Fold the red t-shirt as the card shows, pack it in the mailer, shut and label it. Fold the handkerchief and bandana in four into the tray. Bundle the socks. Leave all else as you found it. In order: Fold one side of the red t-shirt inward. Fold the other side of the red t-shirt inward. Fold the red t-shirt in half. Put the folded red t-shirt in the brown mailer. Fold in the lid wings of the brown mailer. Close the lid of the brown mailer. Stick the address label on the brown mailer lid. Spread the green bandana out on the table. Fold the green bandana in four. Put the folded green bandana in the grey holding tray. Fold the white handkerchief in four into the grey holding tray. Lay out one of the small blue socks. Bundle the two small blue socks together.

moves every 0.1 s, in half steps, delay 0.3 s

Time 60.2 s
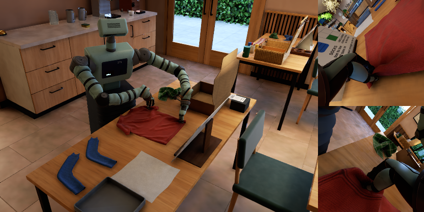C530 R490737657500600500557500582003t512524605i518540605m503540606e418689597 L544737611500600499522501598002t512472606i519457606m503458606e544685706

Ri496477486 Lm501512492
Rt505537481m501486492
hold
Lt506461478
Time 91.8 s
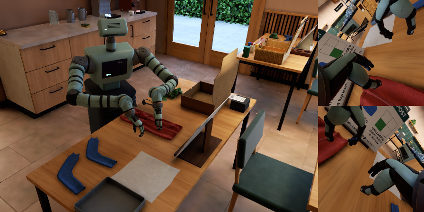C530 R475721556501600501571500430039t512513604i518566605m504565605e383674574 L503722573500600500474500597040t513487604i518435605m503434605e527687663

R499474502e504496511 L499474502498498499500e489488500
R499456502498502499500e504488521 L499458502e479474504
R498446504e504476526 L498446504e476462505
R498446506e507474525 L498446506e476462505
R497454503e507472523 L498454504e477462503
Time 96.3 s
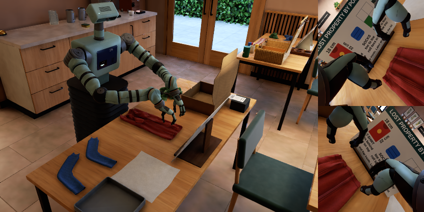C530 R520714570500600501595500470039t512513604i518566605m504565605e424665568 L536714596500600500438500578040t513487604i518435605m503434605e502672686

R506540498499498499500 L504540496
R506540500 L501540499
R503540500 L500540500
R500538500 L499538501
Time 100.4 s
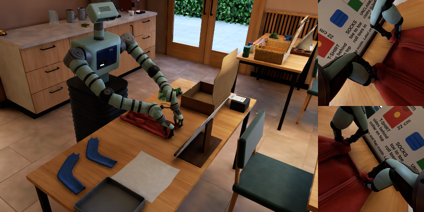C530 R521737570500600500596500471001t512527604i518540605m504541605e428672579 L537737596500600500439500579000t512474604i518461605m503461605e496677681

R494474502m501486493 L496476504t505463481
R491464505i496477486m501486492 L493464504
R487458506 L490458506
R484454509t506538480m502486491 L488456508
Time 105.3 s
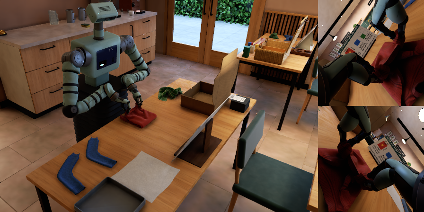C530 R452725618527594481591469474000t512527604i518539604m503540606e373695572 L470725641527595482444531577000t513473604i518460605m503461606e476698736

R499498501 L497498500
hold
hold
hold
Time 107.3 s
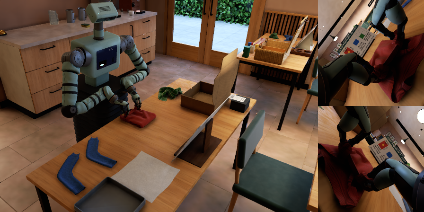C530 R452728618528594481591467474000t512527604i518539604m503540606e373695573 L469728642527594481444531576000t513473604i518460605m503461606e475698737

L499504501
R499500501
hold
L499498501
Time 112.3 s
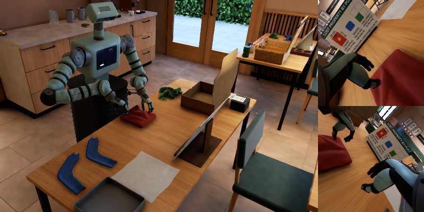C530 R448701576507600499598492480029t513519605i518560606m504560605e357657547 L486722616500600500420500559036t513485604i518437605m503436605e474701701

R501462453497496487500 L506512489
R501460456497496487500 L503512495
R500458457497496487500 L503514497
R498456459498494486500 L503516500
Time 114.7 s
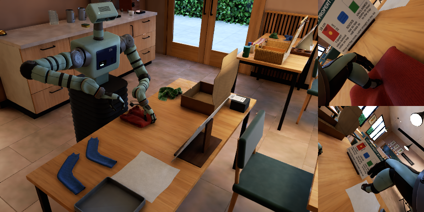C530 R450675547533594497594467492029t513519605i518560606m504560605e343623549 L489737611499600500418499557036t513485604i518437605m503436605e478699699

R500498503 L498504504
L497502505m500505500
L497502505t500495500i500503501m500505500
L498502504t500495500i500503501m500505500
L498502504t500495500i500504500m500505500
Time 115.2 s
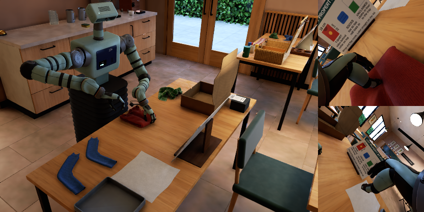C530 R449675548533594497594467492029t513519605i518560606m504560605e343623549 L489737611499600500418499557029t513483605i518440605m503441605e477699699

L497502505t500494500i500506500m500505500
L497504505t500494500i500506500m500505500
L498504504t500494500i500506500m500505500
L498504504t500498500i500507500m500505500
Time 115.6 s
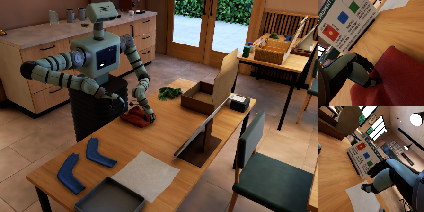C530 R450675548533594497594467492029t513519605i518560606m504560605e343623549 L488737611499600500418500557022t513480605i517444606m503447605e477699699

L497504505i500507500m500506500
L497502505i500507499m500506499
L497502505i500508499m500506499
L497504505m500506500
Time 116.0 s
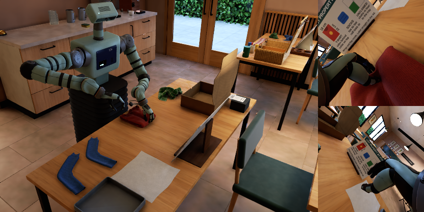C530 R449675548533594497594467492029t513519605i518560606m504560605e343623549 L488737612499600500418500557013t512477605i518452606m503452606e477699700

Li500506499m500505500
L498502504t500498500i500504499
Lt501484496i499510496m501505497
Lt503471488i498518491m501509494
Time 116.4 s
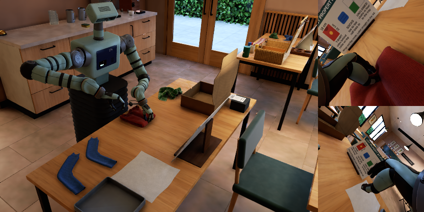C530 R450675547533594497594467492029t513519605i518560606m504560605e343623549 L487737612499600500418500557006t513477605i518458606m503458606e476700700

Lt505462481i496524486m501513492
hold
hold
hold
Lt505464481i496524485m501513492
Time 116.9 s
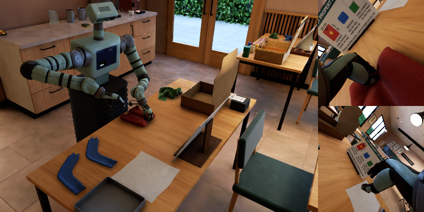C530 R450675547533594497594467492029t513519605i518560606m504560605e343623549 L487737612499600500418500557001t513473604i518460605m504459605e476700700

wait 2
L499496501
L500488503
L500478503
R498496504 L498470504
L497464503500500497500
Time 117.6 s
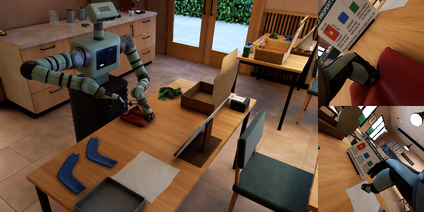C530 R450676547533594497594467492029t513519605i518560606m504560605e343623549 L487736612500600500418500557001t513473604i518459605m503459605e476700700

L497460503
L498460504
L498460504499498499500
L498460504497498497500e499498493
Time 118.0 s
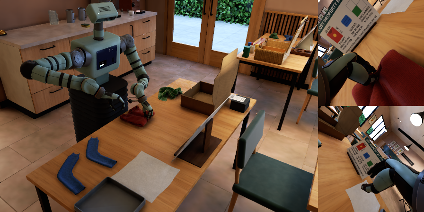C530 R450675548533594497594467492029t513519605i518560606m504560605e342622549 L487729612501600500418501557001t513473604i518459605m503460605e475700699

L498460504496500496500e502498493
L496460504498500494500e499500493
L494462505498500494500
L496464504496500493500
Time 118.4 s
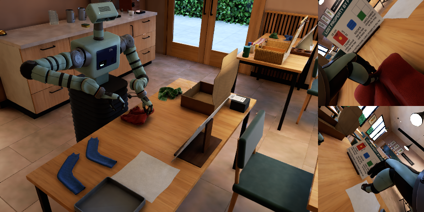C530 R450675547533594497594467492029t513519605i518560606m504560605e342622549 L487720613503600498417503556001t513473604i518459605m503460605e474700698

L496468504496500493500
L497474505496500496500
L498482504497500497500
L500490503
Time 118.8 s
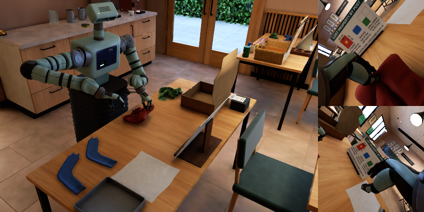C530 R450675548533594497594467492029t513519605i518560606m504560605e342622549 L486713613508600496418509556001t513473604i518459605m503460605e473701697

L500494503499500499500
hold
hold
hold
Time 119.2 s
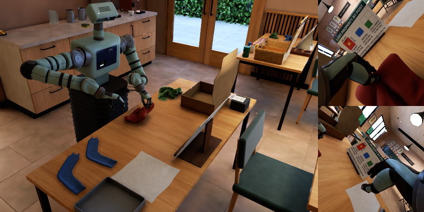C530 R450675548533594497594467492029t513519605i518560606m504560605e342622549 L486711613509599494418511556001t513473604i518459605m503460605e473701697

hold
hold
L500498503
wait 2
L500486503499502499500
L501474501497502497500
L501464501495504494500
L503454503495506491500
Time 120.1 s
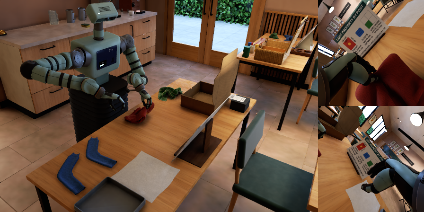C530 R450675548533594497594467492029t513519605i518560606m504560605e342622549 L486709613510599493418512557001t513473604i518459605m503460605e473701697

L505446503495508491500e517488493
L507442502493510493500e527484492
L510442502492512491500e541476495
L510442502492512491500e546474497
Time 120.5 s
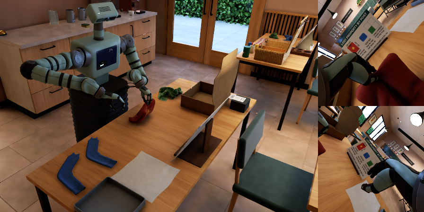C530 R450675548533594497594467492029t513519605i518560606m504560605e342622549 L487701613515598489422518559001t513473604i518459605m503460605e474699695

L513442502493512493500e539476495
L513442502493514493500e531478496
L511442503493514493500e530478497
L514444504493516493500
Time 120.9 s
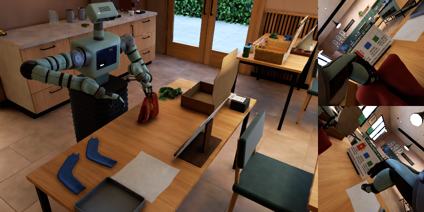C530 R450675548533594497594467492029t513519605i518560606m504560605e342622549 L490688613519597482429526565001t513473604i518459605m503460605e483694695

L520446504492518494500
L524448506493520495500
L528448507493522495500
L531448507490526495500
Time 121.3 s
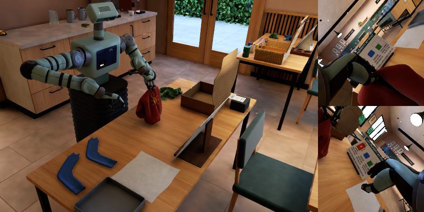C530 R449675547533594497594467492029t513519605i518560606m504560605e342622549 L493676613522594475439533572001t513472604i518459605m503460605e490689695

L534448508490526495500
L534448508492526497500
L532448509492526497500
L531448510492526497500
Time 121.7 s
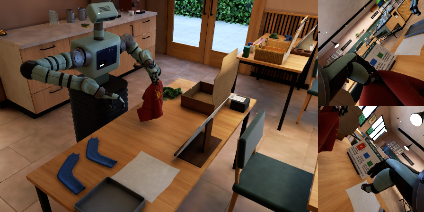C530 R450675548533594497594467492029t513519605i518560606m504560605e342622549 L500665613519592466455540580001t514472604i518459605m503460605e500682701

L526448511492524497500
L523446511492520497500
L521446511493518498500
L518444511493516498500
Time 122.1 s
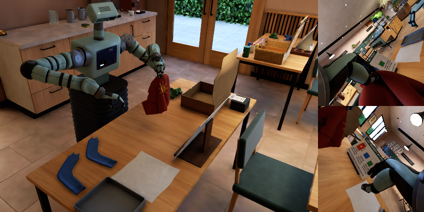C530 R450675548533594497594467492029t513519605i518560606m504560605e342622549 L507654615514589457472545585000t514472604i518459605m503460605e506674707

L515444511493514498500
L515444511494514500500
L512446511494514500500
L509452510496510498500e510478494
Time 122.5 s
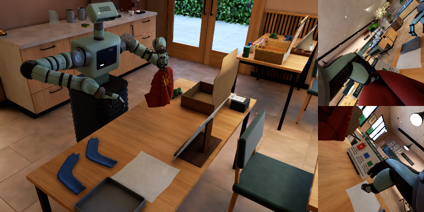C530 R450675548533594497594467492029t513519605i518560606m504560605e342622549 L511642616510587451484550585000t514472604i518459605m503460605e511667709

L507462507497506500500
L502472506497504500500
hold
L498494504
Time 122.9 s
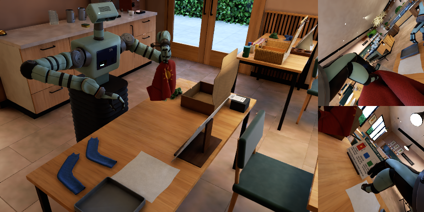C530 R450675548533594497594467492029t513519605i518560606m504560605e342622549 L513632618506585448491552585000t514472604i518458605m503460605e514661709

hold
L500496503500502500500
hold
hold
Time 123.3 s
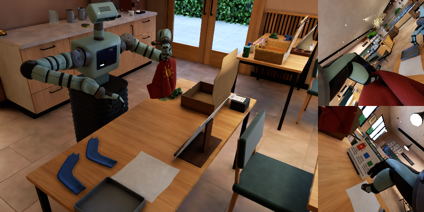C530 R450675548533594497594467492029t513519605i518560606m504560605e342622549 L513630618505585447492553584000t514472604i518458605m503460605e514660709

hold
hold
hold
hold
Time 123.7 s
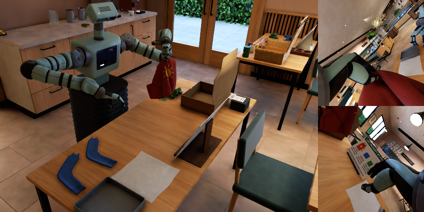C530 R450675548533594497594467492029t513519605i518560606m504560605e342622549 L513630618505585447492553585000t514472604i518458605m503460605e514660709

hold
hold
hold
hold
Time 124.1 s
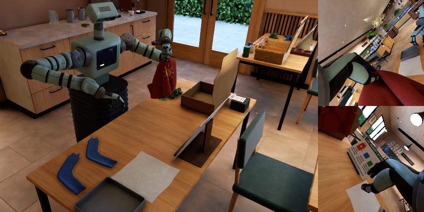C530 R450675548533594497594467492029t513519605i518560606m504560605e342622549 L513630618505585447492553585000t514472604i518458605m503460605e514660709

hold
hold
hold
hold
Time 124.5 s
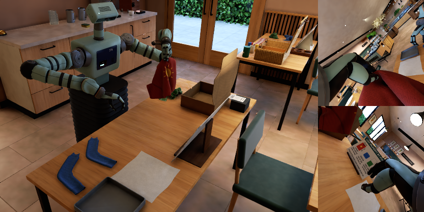C530 R450675548533594497594467492029t513519605i518560606m504560605e342622549 L513630618505585447492553585000t514472604i518458605m503460605e514660709

L490504504503494500500
L479510503504488502500
L467514502507482502500
L457518503510478502500
L452522506511476503500
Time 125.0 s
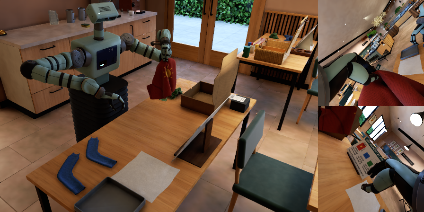C530 R450675548533594497594467492029t513519605i518560606m504560605e342622549 L511632618507586449488551585000t514472604i518458605m503460605e514660709

L449528506512474505500e505480482
L447530504512472505500e504478472
L450530504511474503500
L452530506512476505500
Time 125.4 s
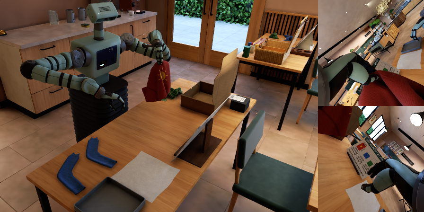C530 R450675548533594497594467492029t513519605i518560606m504560605e342622549 L501638619513590459471544585000t514472604i518458605m503460605e515656707

L450532507511476506500
L453532507511478506500
L454532509511480506500
L454534509509482508500
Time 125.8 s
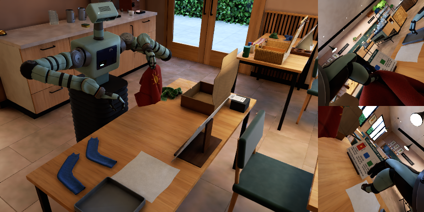C530 R450675548533594497594467492029t513519605i518560606m504560605e342622549 L489647620518594471451534580000t514472604i518459605m503460605e516649700

L453536510509482508500
L451534511509482508500
L450534513509484510500e491434457
L447536512509486510500e482422452
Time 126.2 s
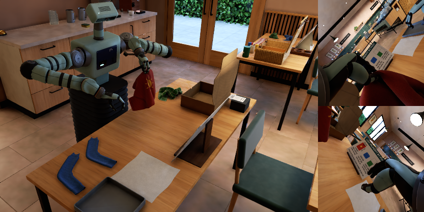C530 R450675548533594497594467492029t513519605i518560606m504560605e342622549 L479656622517597480439526574000t513472604i518459605m503460605e516639691

L448538514508484509500e476420449
L454538514508484509500e472436450
L457540514508486509500e472454453
L462542512508488509500e473470457
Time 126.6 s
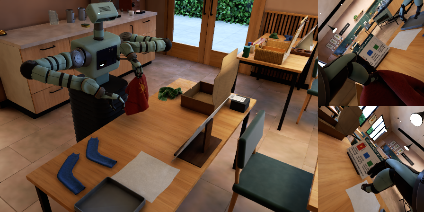C530 R450675547533594497594467492029t513519605i518560606m504560605e342622549 L469664624514598487430519569001t513473604i518459605m503460605e512622680

L471542510508490509500e465444464
L484544506506492510500e463434474
L496546504506492510500e470460481
L507550499507492507500e491504487
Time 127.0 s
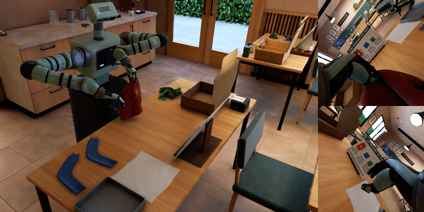C530 R450675547533594497594467492029t513519605i518560606m504560605e342622549 L461674626509599494422510562001t513473604i518459605m503460605e504611670

L516552497504494507500t505464481e511542498
L522554494504494507500e526558509
L526550493504496507500
L526548493502498506500
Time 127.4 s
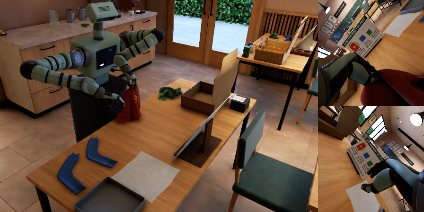C530 R449676547533594497594467492029t513519605i518560606m504560605e343622549 L462686626503600499418503558001t513473604i518459605m503460605e502610667

L526546490502500506500
L532544488502500506500
L536544487502500506500
L538542485503500503500
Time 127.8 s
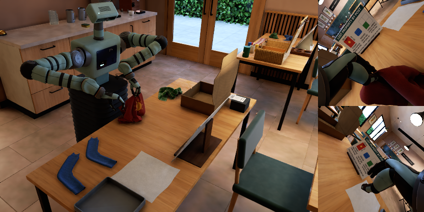C530 R450675548533594497594467492029t513519605i518560606m504560605e342622549 L468698623498600502417497556001t513473604i518459605m503460605e507622670

L536542484503500503500
L535542485501500504500
L535542485501502504500
L535542485
